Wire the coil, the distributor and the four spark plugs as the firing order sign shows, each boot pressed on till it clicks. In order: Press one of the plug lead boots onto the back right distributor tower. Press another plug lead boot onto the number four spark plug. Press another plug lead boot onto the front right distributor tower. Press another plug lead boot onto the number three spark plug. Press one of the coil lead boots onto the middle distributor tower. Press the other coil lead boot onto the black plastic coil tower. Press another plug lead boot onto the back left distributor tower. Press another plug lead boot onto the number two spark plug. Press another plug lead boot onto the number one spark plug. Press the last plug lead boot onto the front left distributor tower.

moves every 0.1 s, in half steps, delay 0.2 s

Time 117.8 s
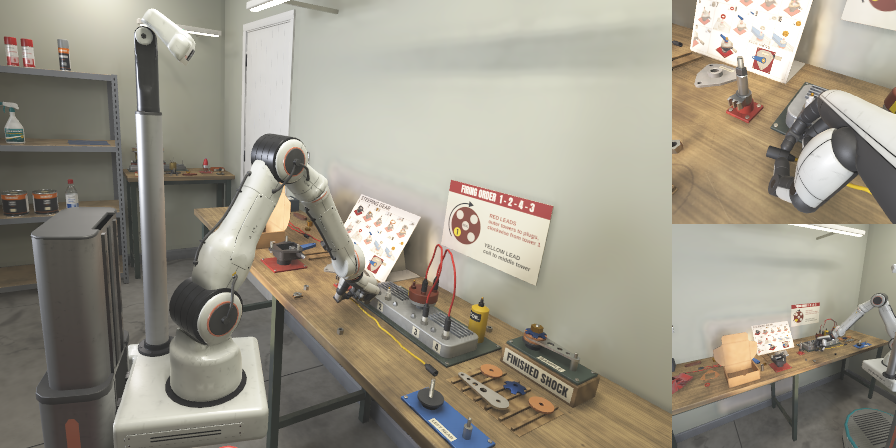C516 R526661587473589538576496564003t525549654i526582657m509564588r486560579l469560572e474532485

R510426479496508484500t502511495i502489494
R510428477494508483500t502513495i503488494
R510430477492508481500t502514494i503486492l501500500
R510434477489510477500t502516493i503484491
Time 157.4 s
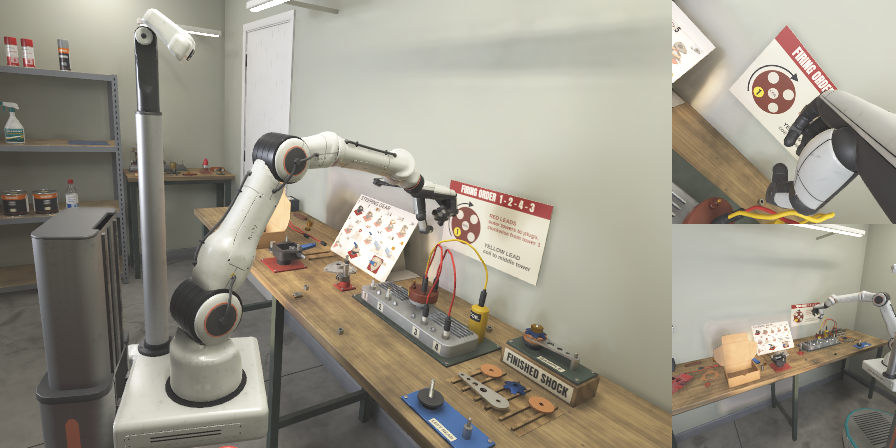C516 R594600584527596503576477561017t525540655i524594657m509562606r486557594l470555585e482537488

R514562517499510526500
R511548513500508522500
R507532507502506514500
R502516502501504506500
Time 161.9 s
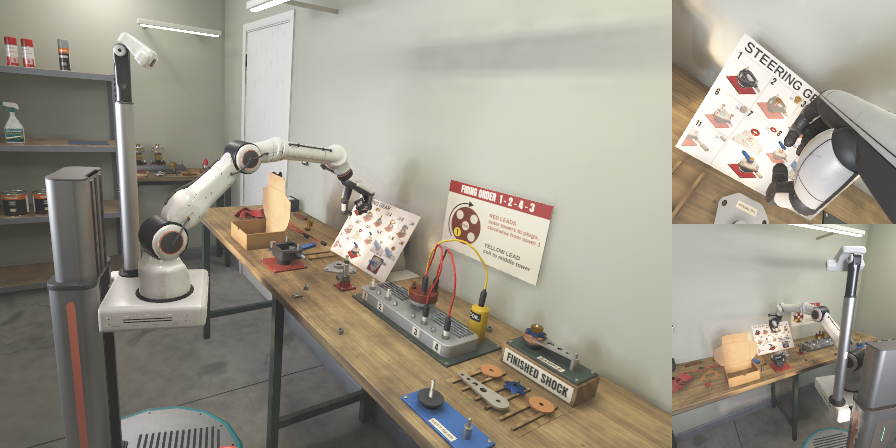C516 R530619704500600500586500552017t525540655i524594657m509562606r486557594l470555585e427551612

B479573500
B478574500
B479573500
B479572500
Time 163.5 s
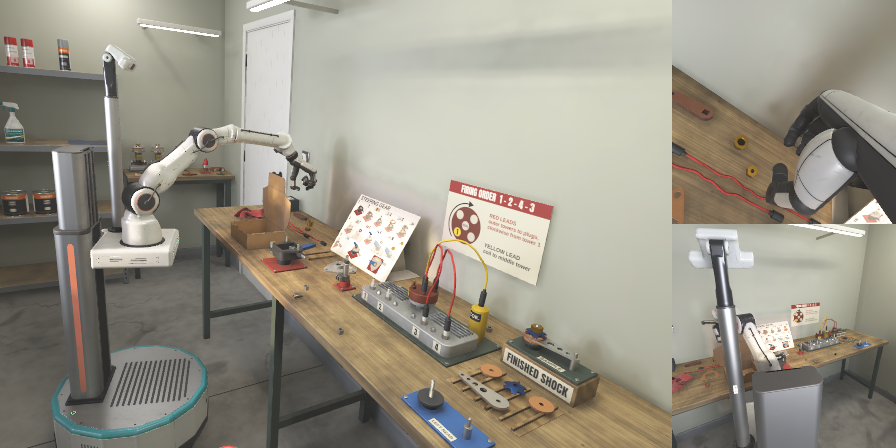C516 R467619813500600500586500551017t525540655i524594657m509562606r486557594l470555585e364551722

B485555500
B485553500
B485550500
B486547500
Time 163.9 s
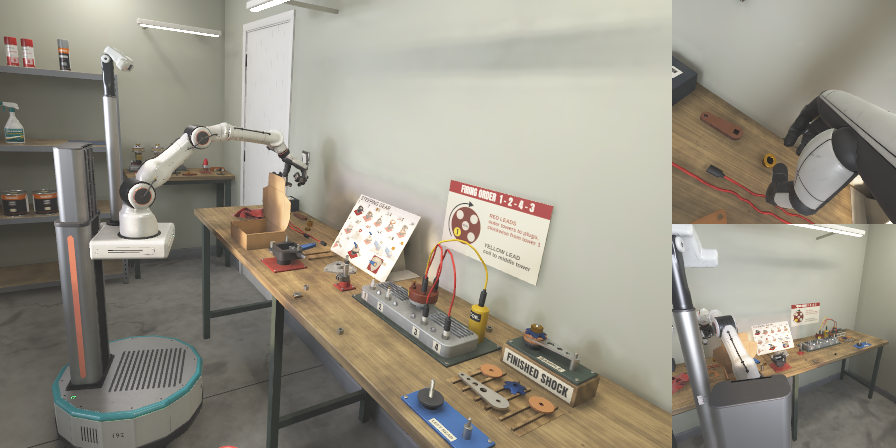C516 R455619834500600500586500551017t525540655i524594657m509562606r486557594l470555585e352551743

B487544500
B489541500
B489538500
B490535499
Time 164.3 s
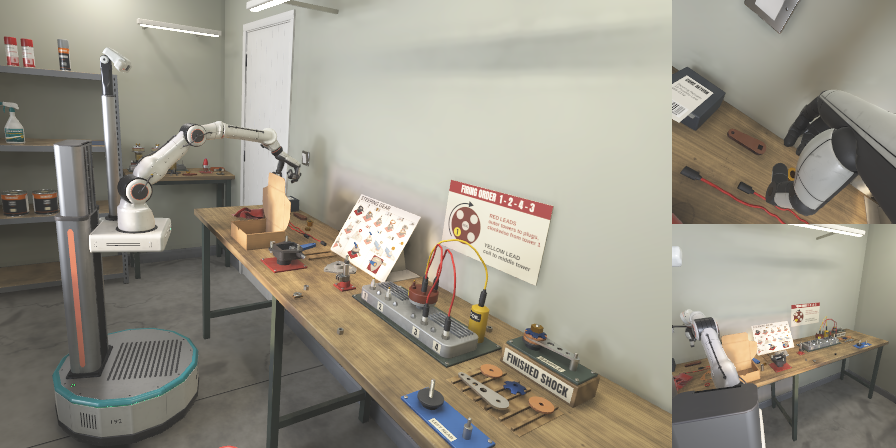C516 R445619852500600500586500551017t525540655i524594657m509562606r486557594l470555585e341551761

B491531499
B492528500
B493524500
B494521500
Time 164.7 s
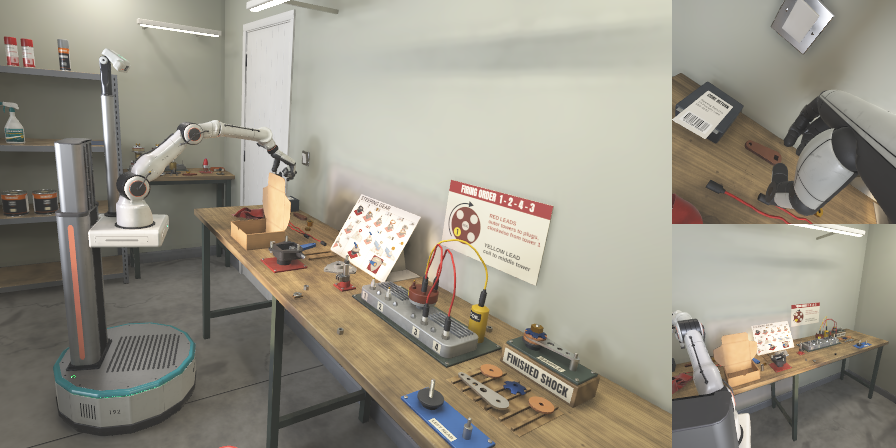C516 R438619864500600500586500551017t525540655i524594657m509562606r486557594l470555585e334551773

B495518500
B496514500
B497510500
B498506500
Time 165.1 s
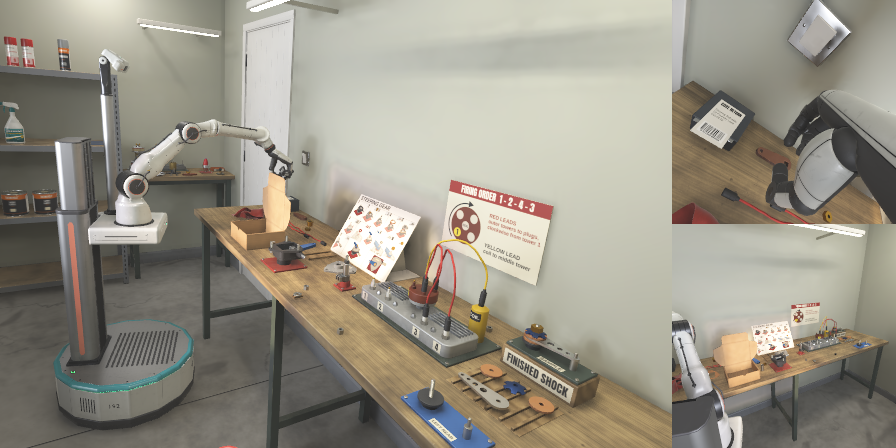C516 R434619872500600500586500551017t525540655i524594657m509562606r486557594l470555585e330551781

hold
hold
hold
R497508494502498502500
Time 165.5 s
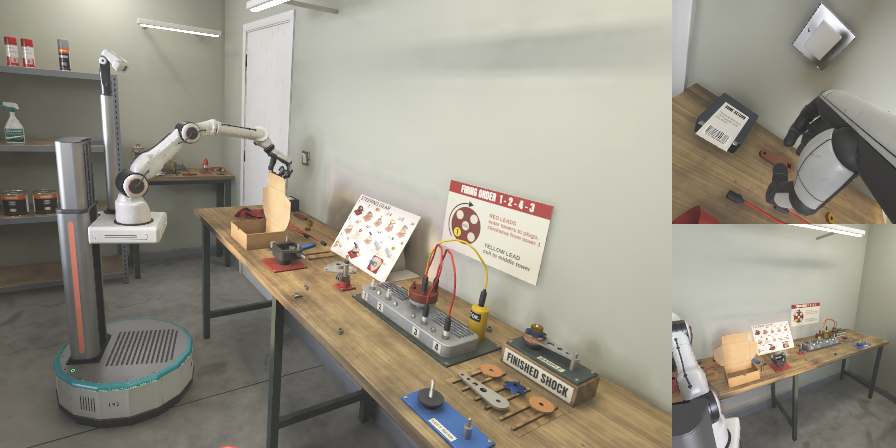C516 R433619873500600500586500551017t525540655i524594657m509562606r486557594l470555585e329551782

R495522492504496504500
R495544487511494507500
R494562483515490510500
R493578477518488514500
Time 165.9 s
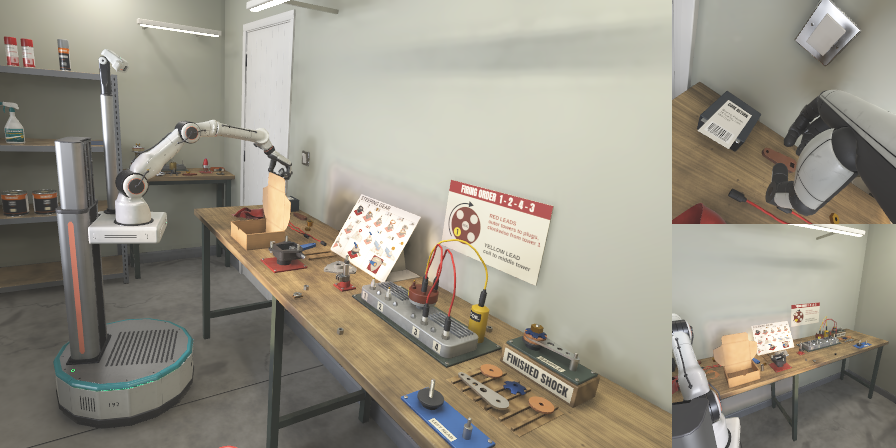C516 R432624872498600504584500554017t525540655i524594657m509562606r486557594l470555585e330550780

R491586475520488516500
R491592473522486516500
R491590475522486516500
R493584477520488514500
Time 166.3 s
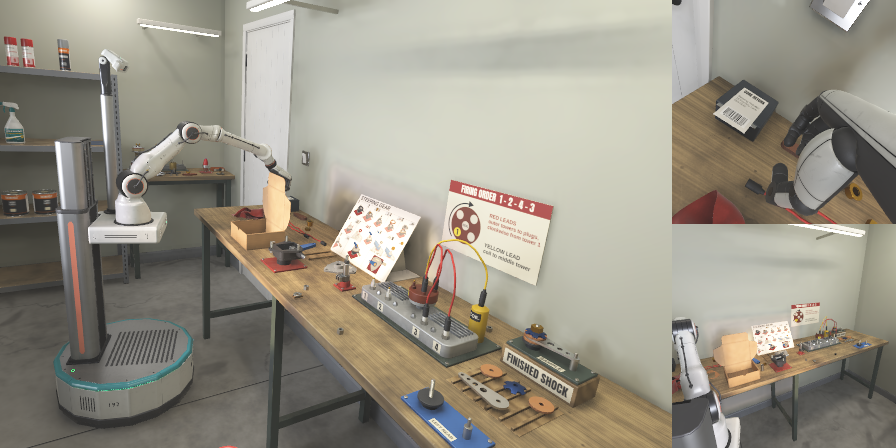C516 R430643868486598516578501562017t525540655i524594657m509562606r486557594l470555585e334551776

R494572479517490512500
R494550485513494509500
R497530490509496507500
R497512494
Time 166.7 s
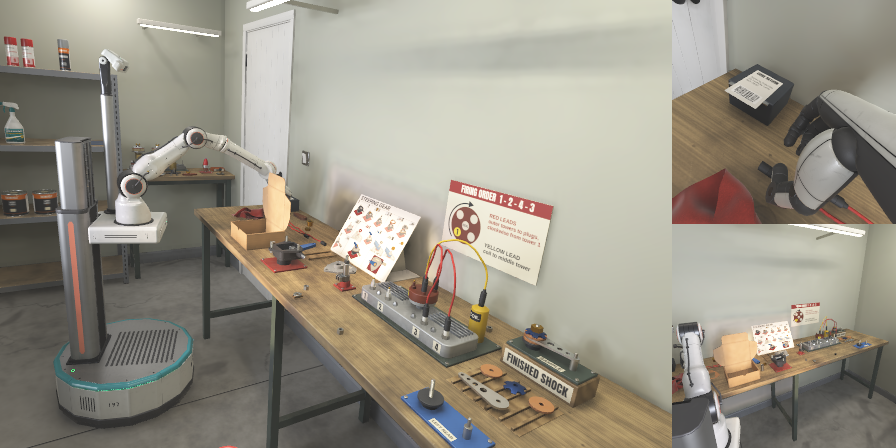C516 R428658865476594526573500568017t525540655i524594657m509562606r486557594l470555585e341557774

hold
hold
hold
hold
hold
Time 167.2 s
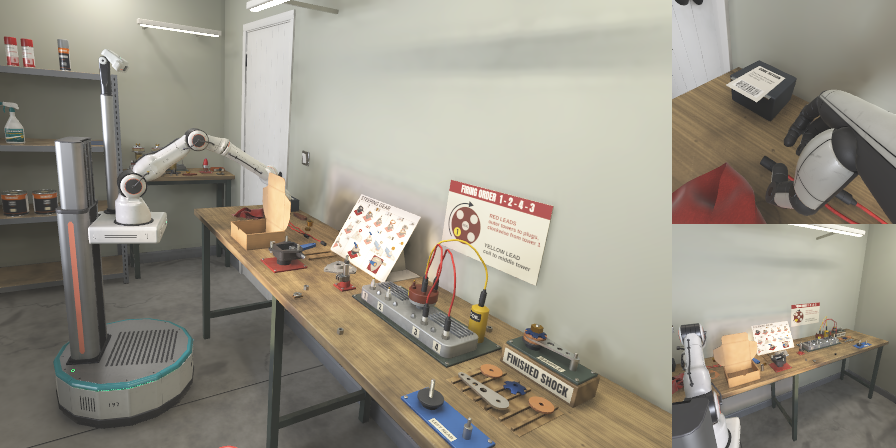C516 R428660864474593528573500568017t525540655i524594657m509562606r486557594l470555585e342558773

R498500498
hold
R498498498
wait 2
R498510498
R496522498
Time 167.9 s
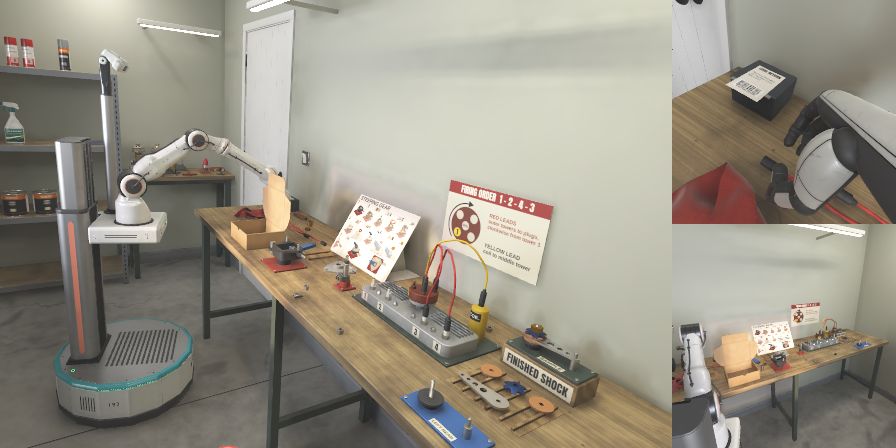C516 R427660864474593527573500568017t525540655i524594657m509562606r486557594l470555585e342558774

R494536499
R494540499
R494538501
R494530505
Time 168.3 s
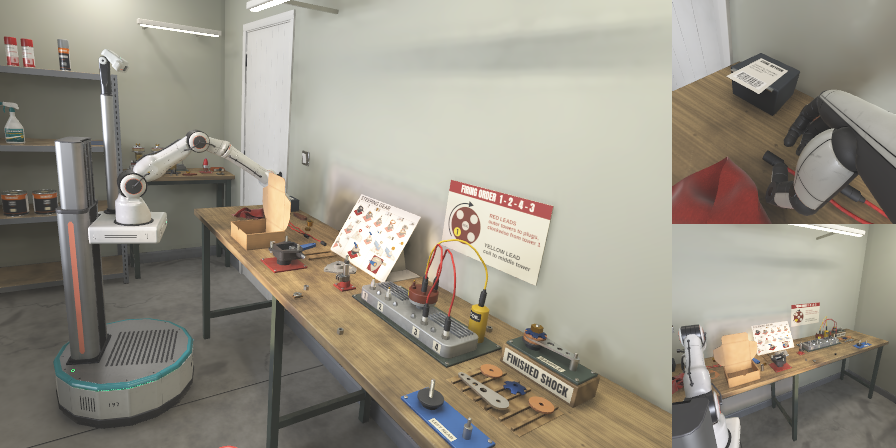C516 R427668865474593527573500569017t525540655i524594657m509562606r486557594l470555585e344561775

R496516504
R496510500
hold
hold
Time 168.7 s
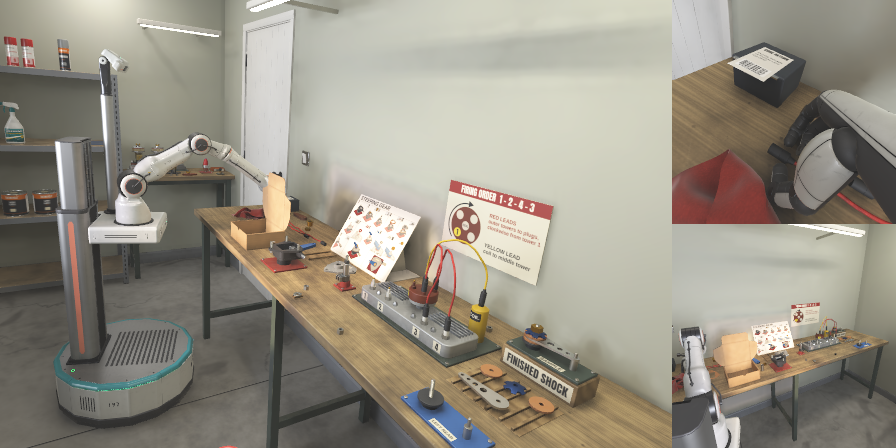C516 R426672866474593528573500568017t525540655i524594656m509562606r486557594l470555585e344563776

Rt499502500i500497500
Rt500504500i501495500
hold
Rt500503500i501495500
Rt500502500i500495500
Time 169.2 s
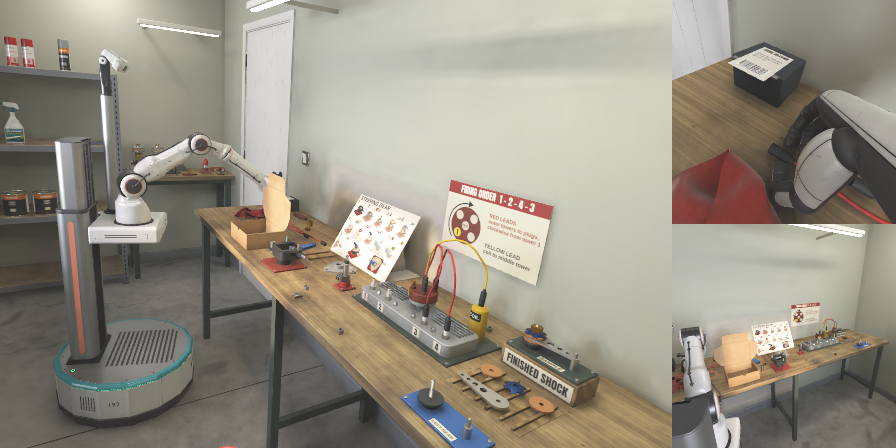C516 R426673866474593528573500568012t525543654i525590656m509562606r486557594l470555585e344563776

Ri500495500
Rt499502500i500495500
Rt499503500i500495500
Rt499504500i500495500
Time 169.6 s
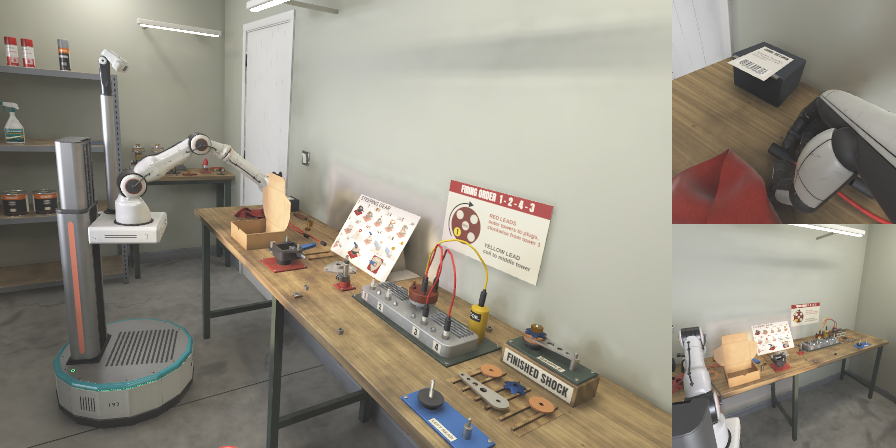C516 R426673866474593527573500568007t525545654i525585657m509562606r486557594l470555585e344563776

Rt500499500i500499500
Rt501505498i501494497m500500498r500500497l500500498
Rt502512495i503488493m500499495r500500496l501500496
Rt502518492i503483490r500500496
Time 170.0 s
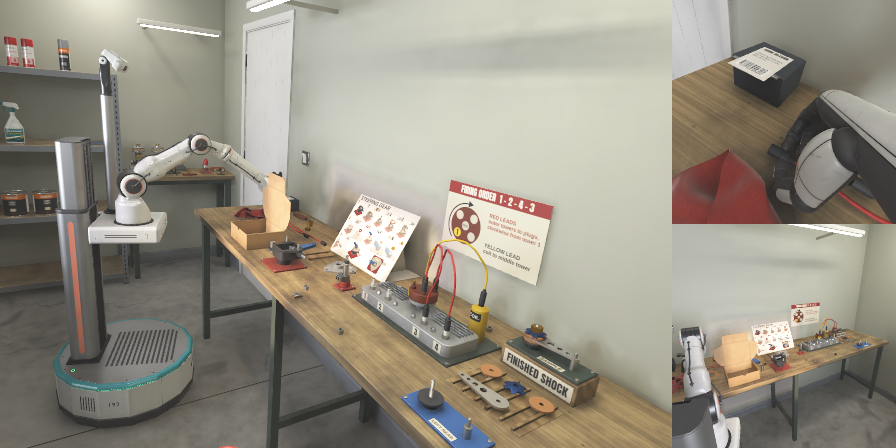C516 R426673866474593527573500568005t525546654i526583657m509562605r486557594l470555584e344563776

Rt501515494i502486493m500500495r500500496l501501496
Rt501511496i502489495m500500495r500500496l501501496
Rt501507498i501493497r500500496
Rm500500496r500501496l500501497
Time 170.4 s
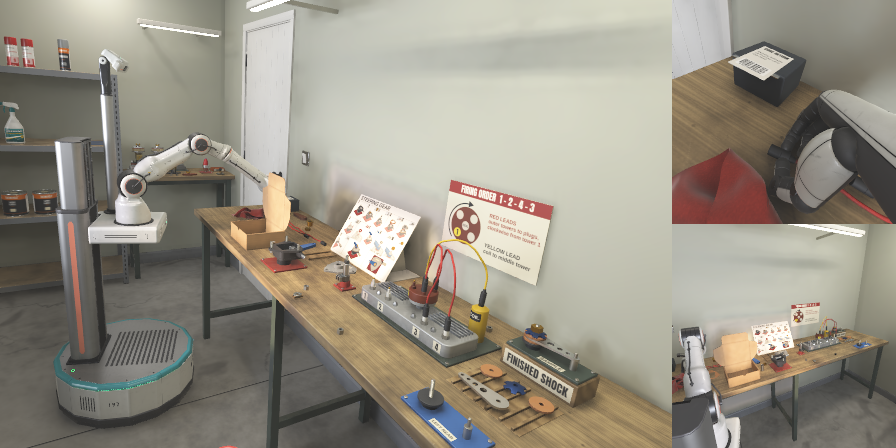C516 R426673866474593527573500568002t524548653i526581656m509561598r486557588l470556579e344563776

Rm500500496r500501496l500501497
R500492498t502509497i502491496m500500496r500501496l500501497
R500484496500502500500t501507497i501492496m500500496r500501496l500501497
R503470494498502498500m500501497
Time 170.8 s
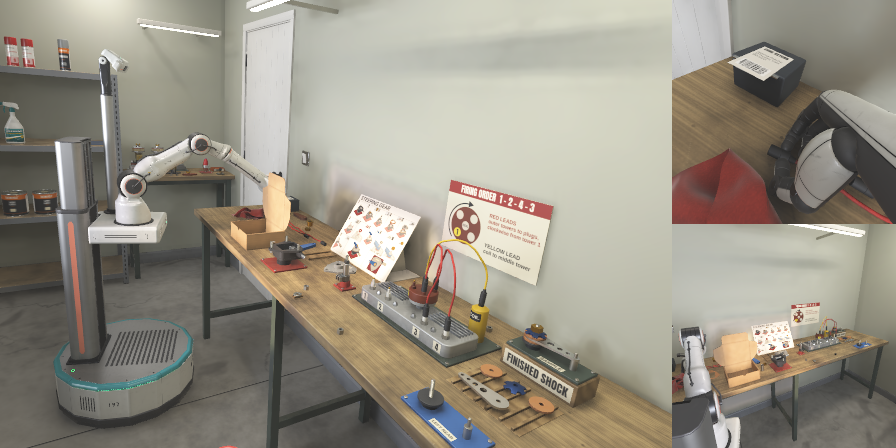C516 R426672866474593527573500568002t524548654i526581656m509561593r486557583l470558575e344563776

R503458490494504497500r499502498l500501498
R506442485492506497500t502509496i502491495m500502498l500501499
R508430481487508495500t502508497i502491496r499502499
R512418477485512492500t502510496i502490495r500502499
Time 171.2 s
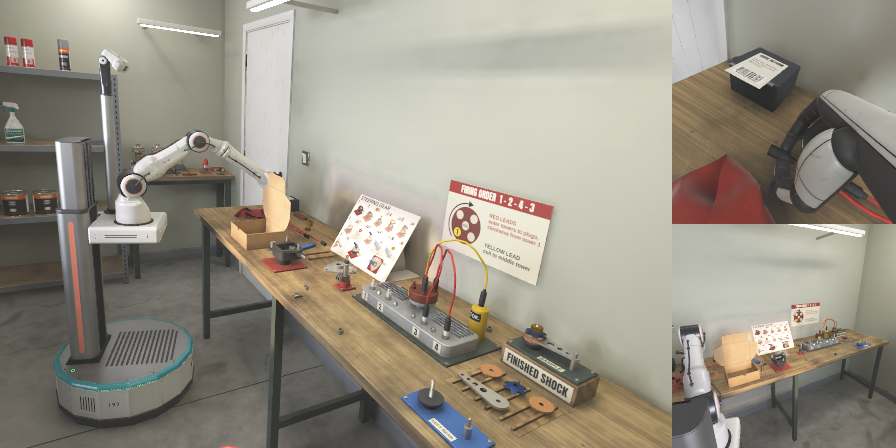C516 R427664864477594525575501566003t524548654i526581656m509563590r486559580l469559572e341558774

R511412475481516490500t502512496i502488494
R513408472480518486500t502514495i502486493
R513408472480520484500t502516494i503485492
R513410472482522482500t503517492i504483490
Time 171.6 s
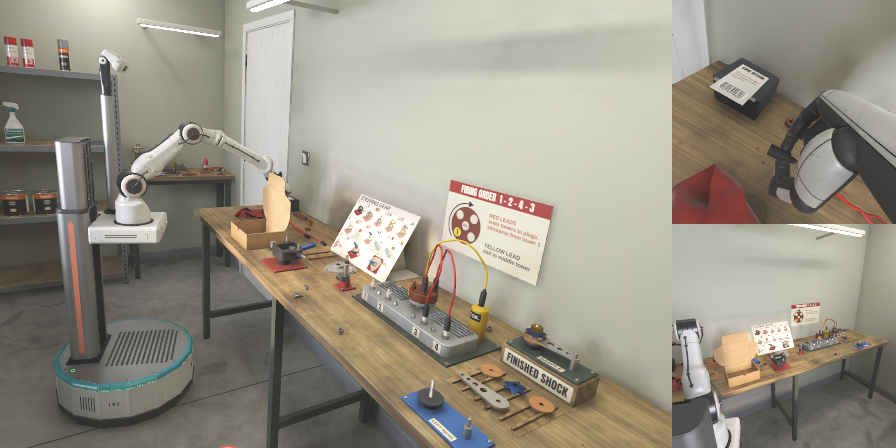C516 R430647858486598515582503556003t524548654i526581656m509564589r486561580l469559572e333548772

R513412472484522480500
R511414473485522477500i501483490
R511416475489522475500t504516493
R511416475493522473500
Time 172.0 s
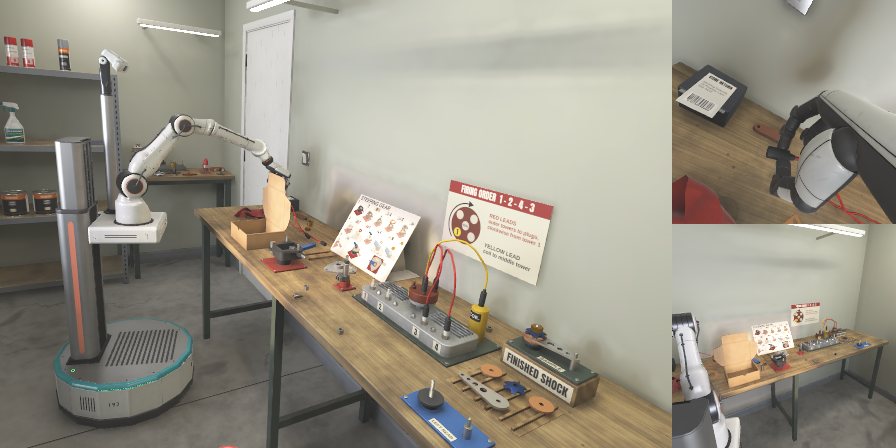C516 R434629852501600506591496542001t523550653i531580656m509564589r486561580l469559572e324540770

R511418473495520472500
R511418475497518472500
R511416475499518474500
R509414473503516475500
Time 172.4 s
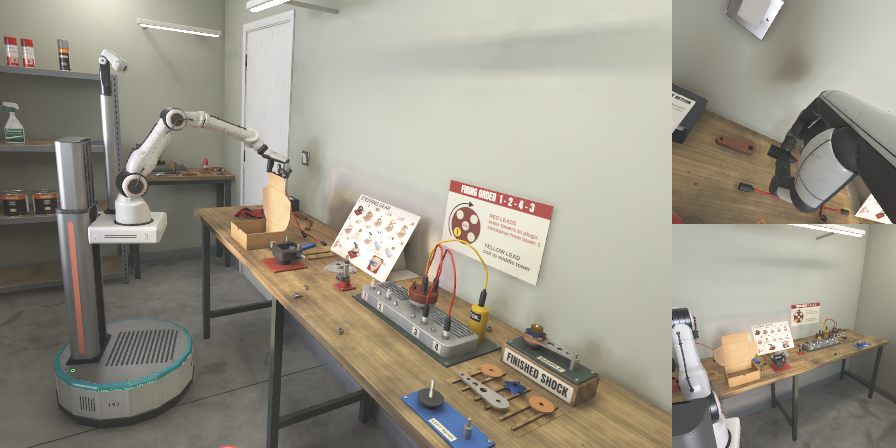C516 R439611846522598501594479527002t524549653i526581656m509564589r486561580l469559572e316534767

R509410473506512477500
R509408475506510481500
R504410481506508485500
R493412493505506487500
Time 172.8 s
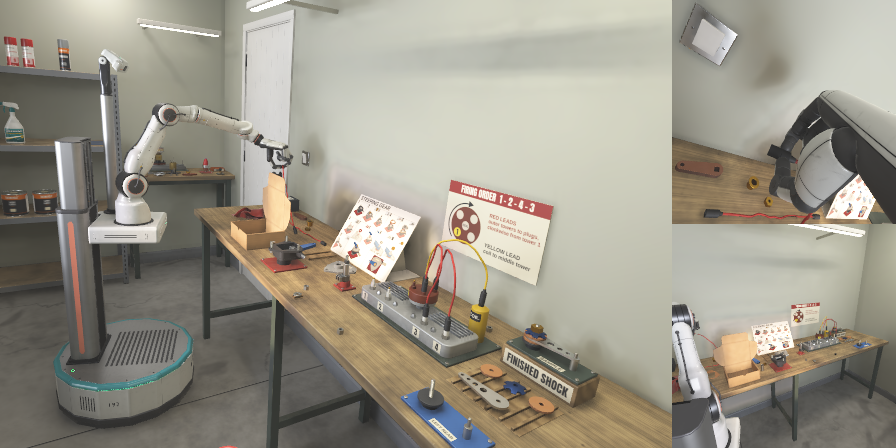C516 R442591841538593502591463517002t524549653i526581656m509564589r486561580l469559572e309530763

R482412504505504489500
R470418517503504494500
R459424529502502496500
R448428540500502496500
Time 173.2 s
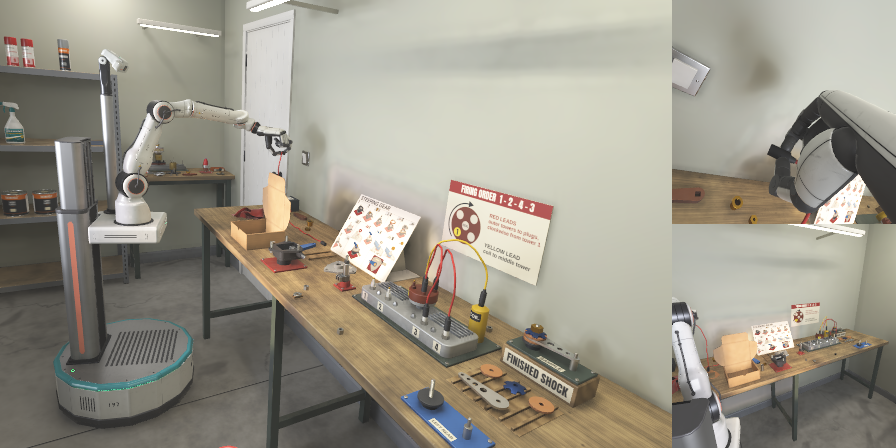C516 R439573842544589504589455512002t524549653i526581656m509564589r486561580l469559572e305528761

R440428545498504496500
R437430549496508496500
R439432549491512493500
R443438546489516491500
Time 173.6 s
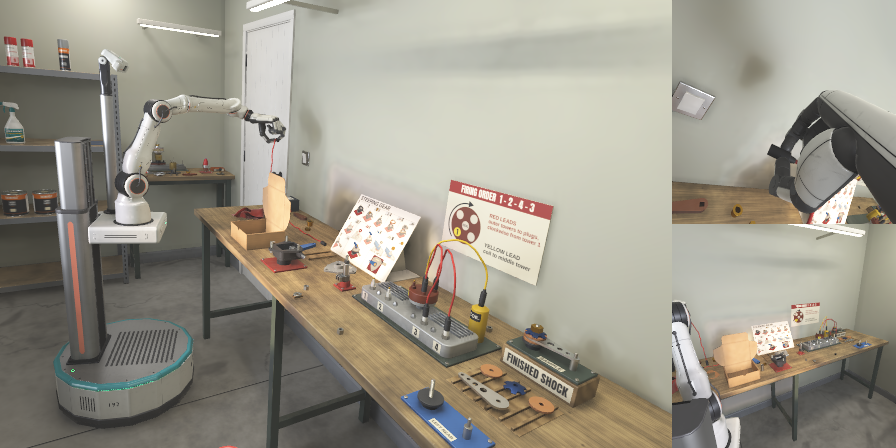C516 R428558852547588502588453509002t524549653i526581656m509564589r486561580l469559572e302528764

R448444542487516491500
R455452533487516491500
R466464524489514491500
R478476516493510493500
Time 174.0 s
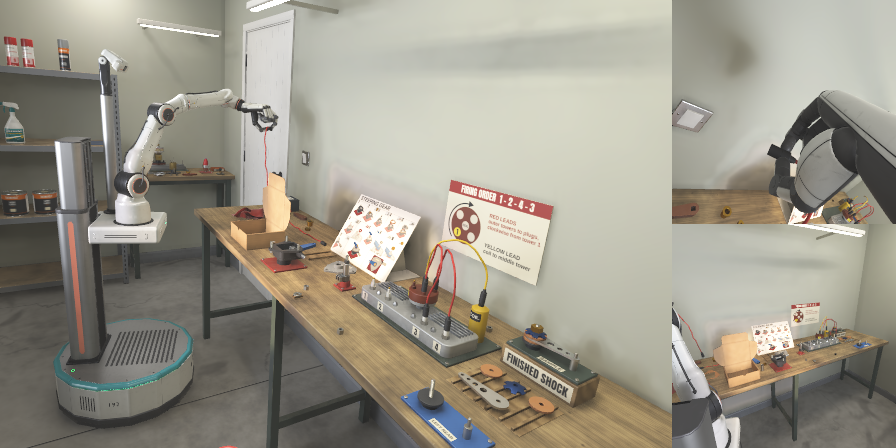C516 R417545861553584489585447504002t524549653i526581656m509564589r486561580l469559572e303533776

R485486508496508496500
R492494501496504498500
hold
hold
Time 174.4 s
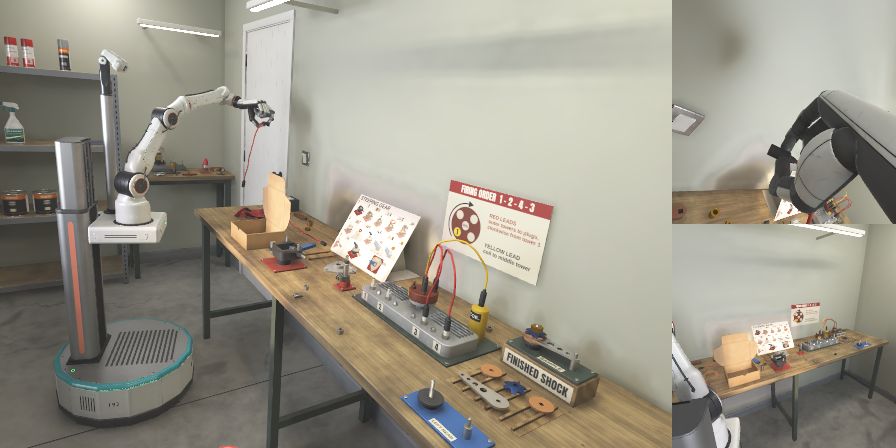C516 R413541864555582482583444501002t525549653i526581656m509564589r486561580l469559572e303537782

hold
hold
R497498492498502500500
R496498484498504498500
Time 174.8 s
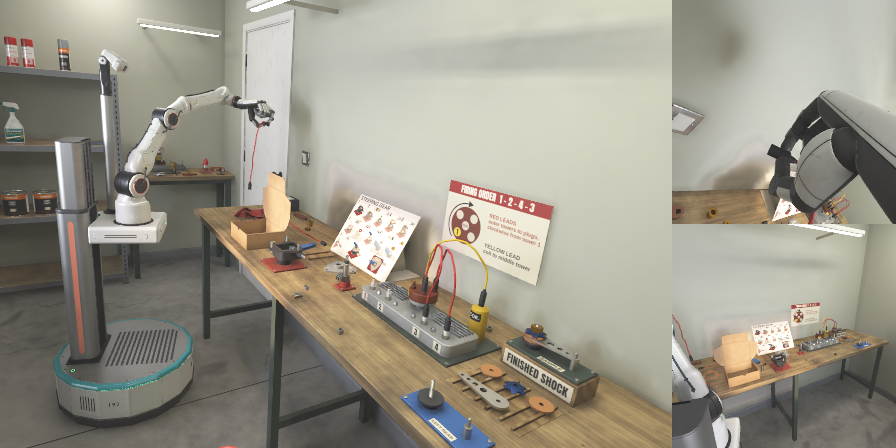C516 R414541864555581482583444501002t525549653i526581656m509564589r486561580l469559572e303537782

R497498472494506497500
R498496460491510495500
R498494446489514495500
R501494432485516494500
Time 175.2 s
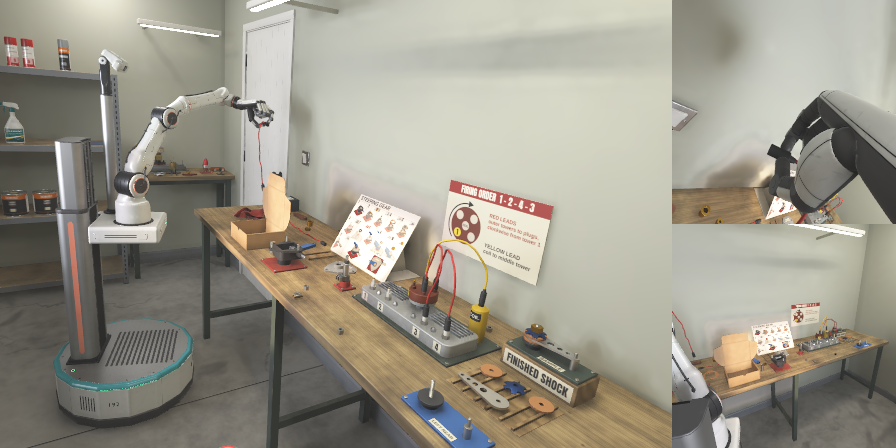C516 R413541859556579476582442500002t525549653i526581656m509564589r486561580l469559572e302535780

R503492417483518494500
R506492409481518494500
R510492406481518496500
R514494408481520496500
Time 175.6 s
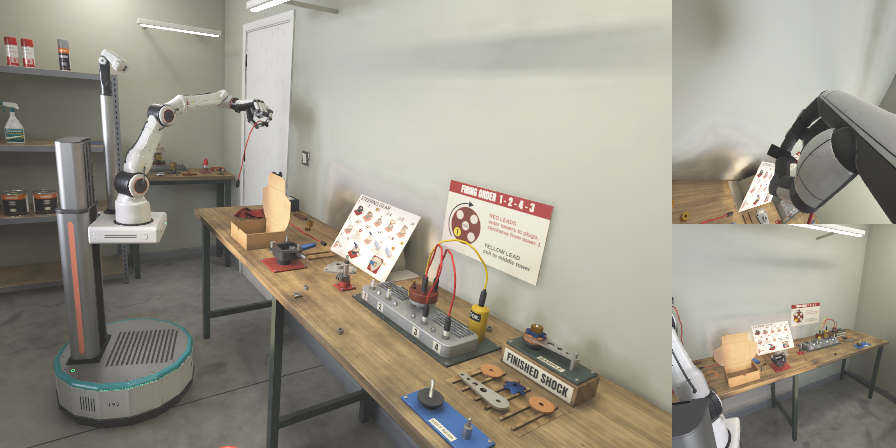C516 R414540841556573461578438497002t525549653i526581656m509564589r486561580l469559572e300532774

R520498409482520498500
R525502411482518500500
R529504412482518500500
R531508414482518500500
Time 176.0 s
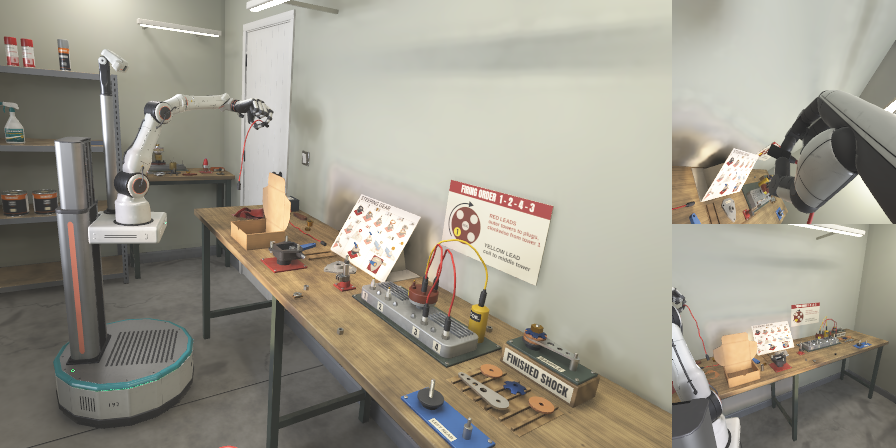C516 R418539821551566445577436495002t525549653i526581656m509564589r486561580l469559572e300529768

R533510414482516502500
R535512412482516502500t504514495i503485491
R535512412482516504500t504515494i503484490
R535514412482516504500t503516493i503483490
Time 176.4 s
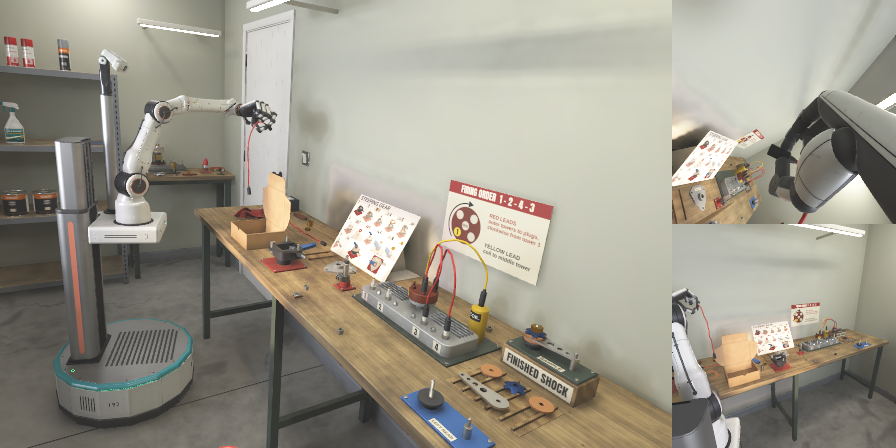C516 R425541802543558431577436494002t525549654i526581656m509564589r486561580l469559572e302529765

R535518412482516504500
R535520414483516506500t502515494i503485491
R533522412483518508500t502517493i504484490
R531522412483518508500t502515494i503485491
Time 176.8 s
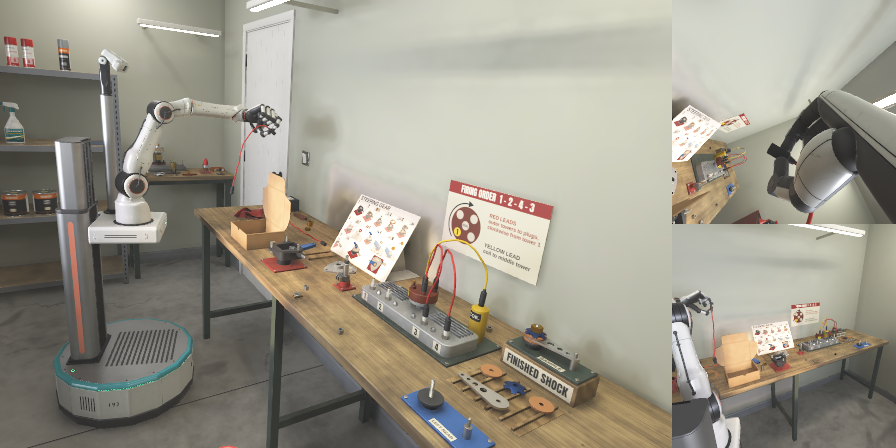C516 R432545783532550420579439493002t526548654i526580656m509564589r486561580l469559572e306529763

R530524420485516510500t502517493i503483490
R526524427487514509500
R520518440489512507500
R515514454490510505500i500483489
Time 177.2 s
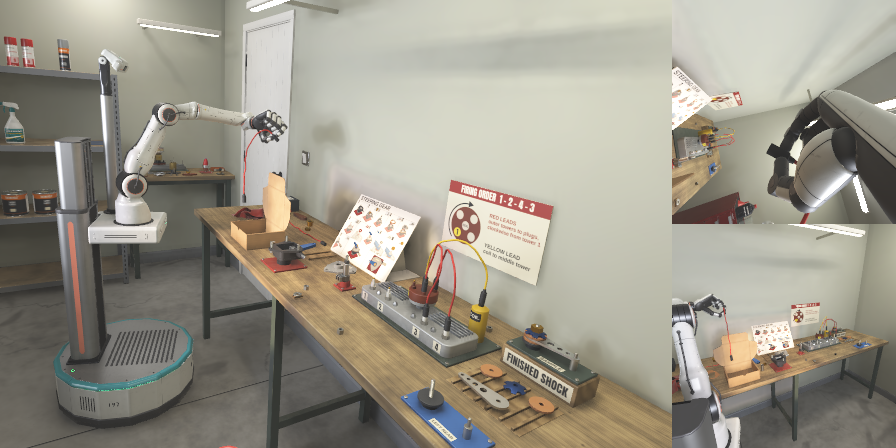C516 R438550765518543411582444489002t526549654i530580656m509564589r486561580l469559572e312531762

R509510469492506505500
R506506479494504503500t503512495i497486491m500501499r499501499
R501500488t503508497i494490494m500501498r499501498l500501499
R499498494500500500500t503506498i495492495m500501499
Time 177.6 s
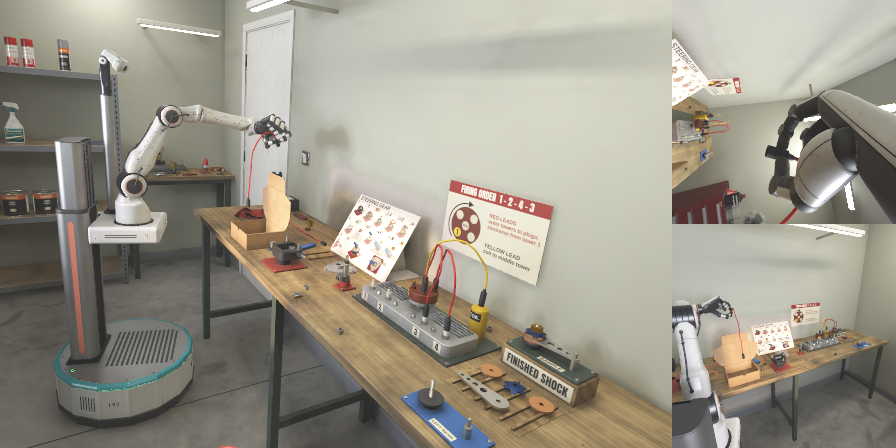C516 R440552757511538408583446488002t525549654i532580656m509564589r486561580l469559572e316532761

R498498498t503509497r500500499l501500500
Ri501493496
Rt501508497i501493497
Rt500508497m500499501
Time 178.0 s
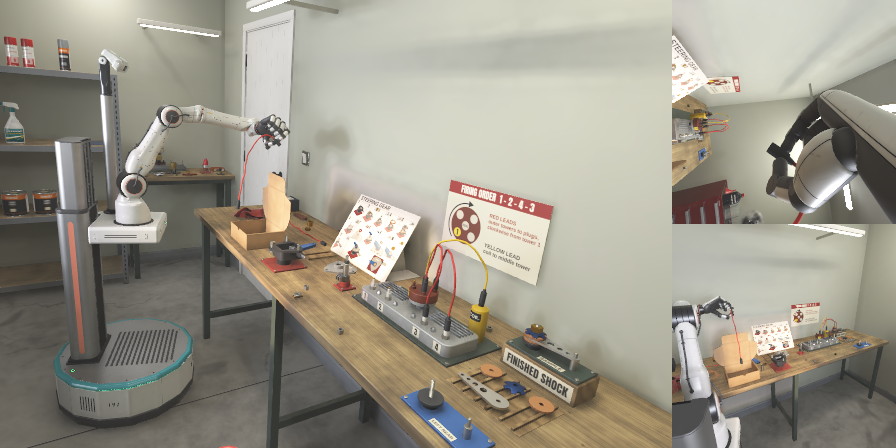C516 R440552757511538408583446488004t528547655i526581656m509565588r485561579l469560572e316532761

hold
hold
hold
hold
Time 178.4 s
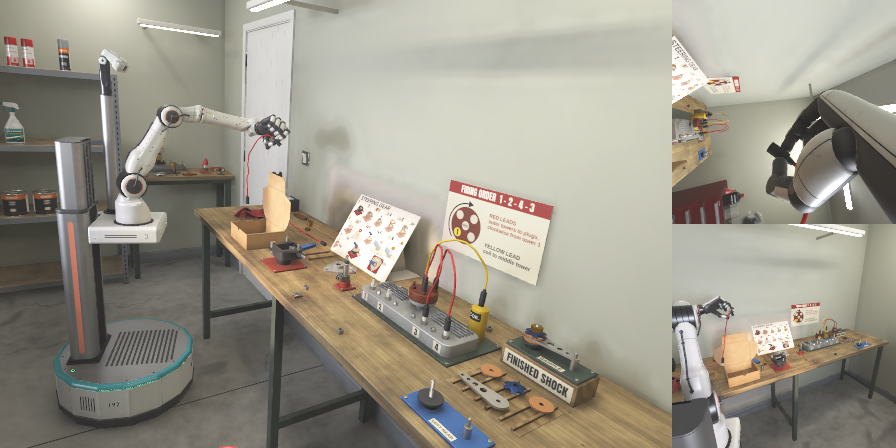C516 R440552757511538408583446488004t528547655i526581657m509564589r486561579l469560572e316532761

hold
B501498500
B502493500
B505487500
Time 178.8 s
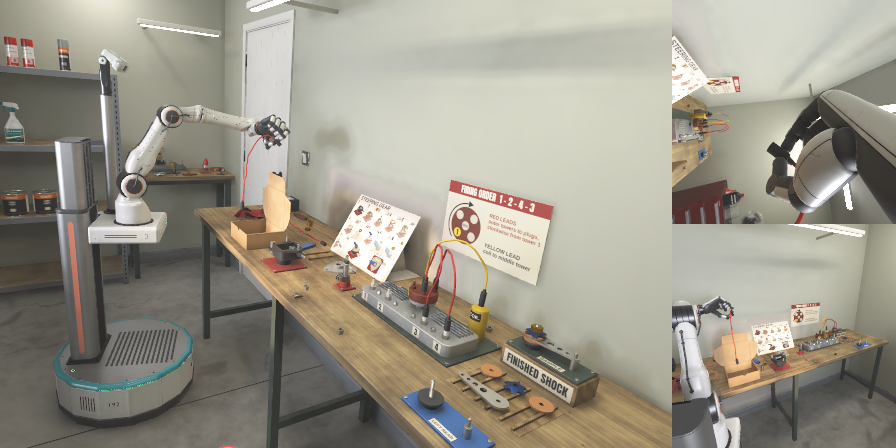C516 R440552757511538408583446488004t528547655i526581657m509564589r486561579l469560572e316532761

B507482500
Rt499510496i502491495r500500501 B509477500
Rt499508497i502492496 B510471500
Ri502491495 B512466500
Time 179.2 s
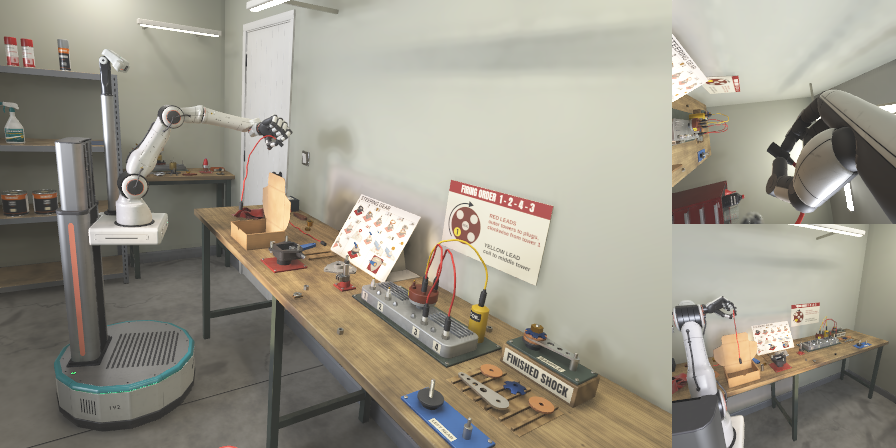C516 R445553750511538408583446488003t528548655i526581657m509564589r486561579l469560572e320532755

B514462501
Rr500501499 B516458501
Ri501492496 B518454500
Rt500509496i502491495 B519450500
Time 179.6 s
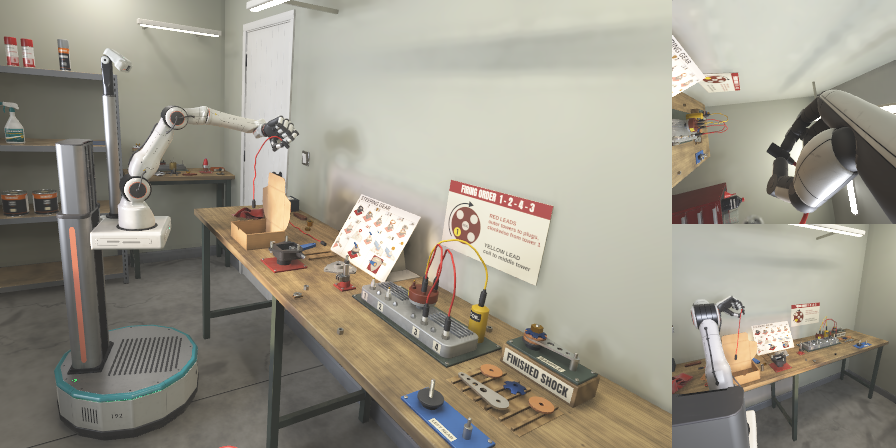C516 R454552736512538408583446488003t527548655i526581656m509564589r486561580l469560572e330532740

R498498496t499508497i501492496 B520446500
B521442500
Rt500509496i502491495 B523440500
Rt500507497i501492496 B524438501
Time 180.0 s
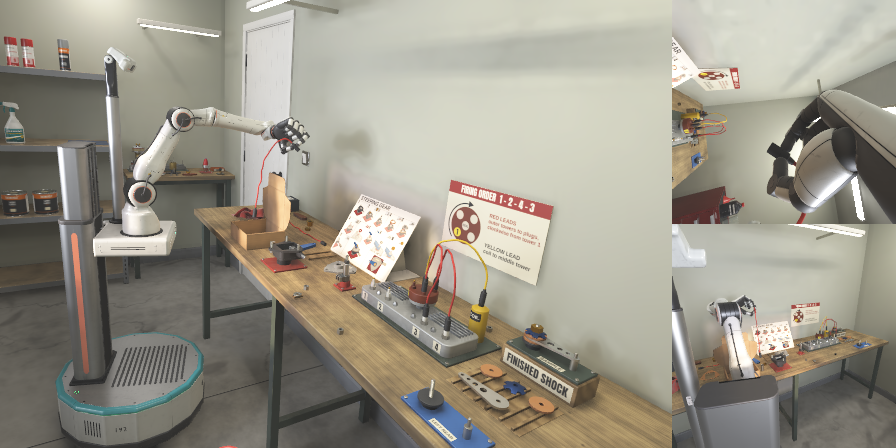C516 R469552715511538408583446488003t526548655i526581656m509564589r486562579l469560572e344532719

B524435501
B524433500
B525432500
Rt500510496i502491495 B526432500
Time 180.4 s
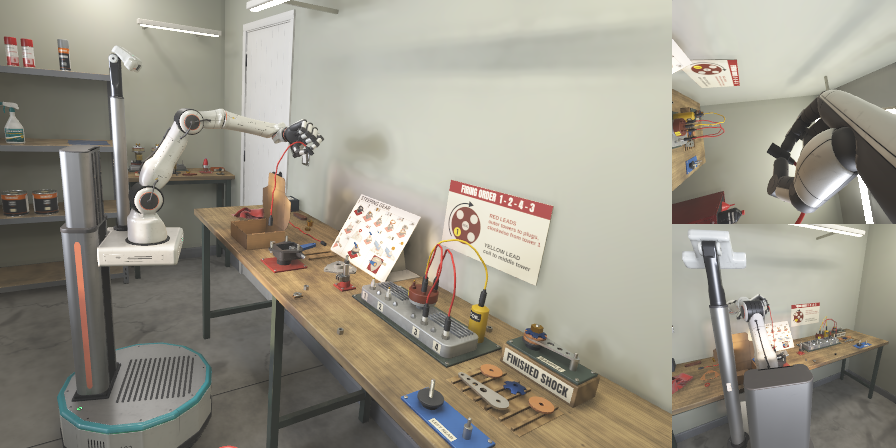C516 R485552691512538408583446488004t526548654i526581656m509564589r486562579l469560572e361532695

Rt500508497i501492496 B526431501
B526430501
B526431500
B525433500
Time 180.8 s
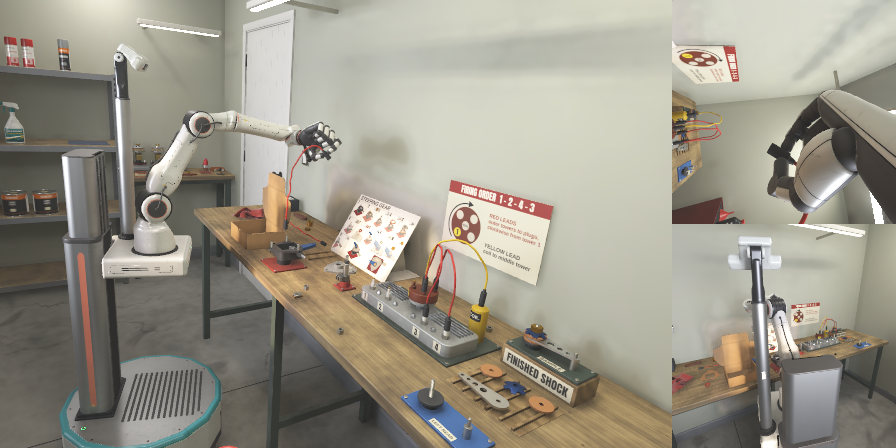C516 R504553665512538408583446488003t526548654i526581656m509564589r486562579l469560572e379532668

B525434500
B524436500
B523439500
B522441501
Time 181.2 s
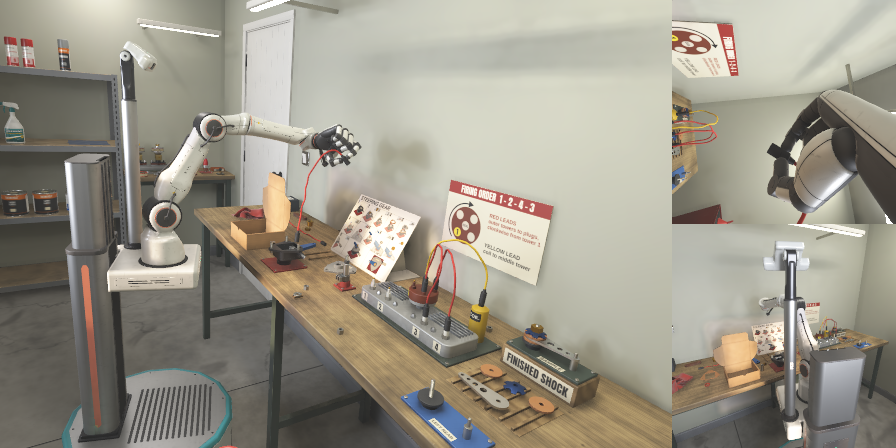C516 R521552639512538408583446488003t526548654i526581656m509564589r486562579l469560572e397532643

B521443501
B520447500
B518451500
B517456500
